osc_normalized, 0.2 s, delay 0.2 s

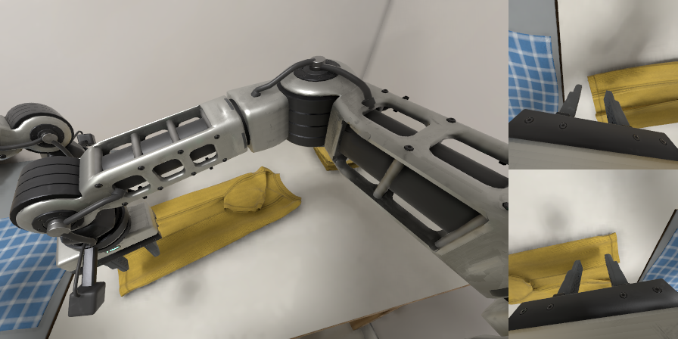R 319 154 868, 15 4 -99, -31 95 0, 42. L 440 237 865, 0 0 -100, -14 -99 0, 42. Base. Head -12 43. Camera 121 -17 1229, 72 -15 -68, -21 -98 0

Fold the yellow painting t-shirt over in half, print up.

[-0.007, 0.046, -0.064, 0.002, -0.025, -0.001, 0.23, 0.005, -0.031, -0.054, 0.001, 0.000, 0.206, 0.24, 0.000, 0.000, 0.000, 0.000, 0.000]
